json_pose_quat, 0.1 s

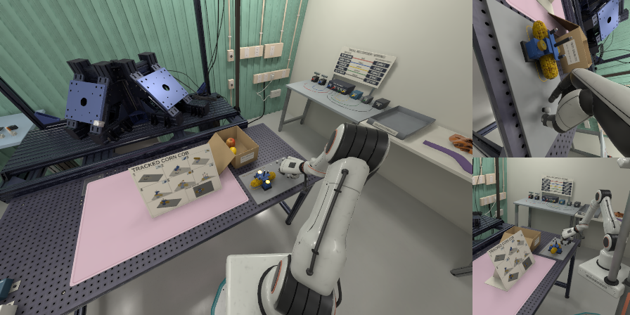R 664 -201 40, 36 -28 -89, 56 83 -3, 20, tips 21 38 177, 22 96 178, 9 62 105, -14 57 94, -31 55 85. Base. Camera 23 153 848, 71 -2 -70, -3 -100 0
{"arm": {"position": [0.664, -0.201, 0.040], "rotation": [0.216, 0.279, 0.932, -0.083], "gripper": 0.020, "thumb": [0.021, 0.038, 0.177], "index": [0.022, 0.096, 0.178], "middle": [0.009, 0.062, 0.105], "ring": [-0.014, 0.057, 0.094], "little": [-0.031, 0.055, 0.085]}, "base": [0.000, 0.000, 0.000]}

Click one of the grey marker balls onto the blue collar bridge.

{"arm": {"position": [0.665, -0.203, 0.039], "rotation": [0.182, 0.219, 0.957, -0.059], "index": [0.021, 0.094, 0.178], "little": [-0.030, 0.056, 0.085]}}
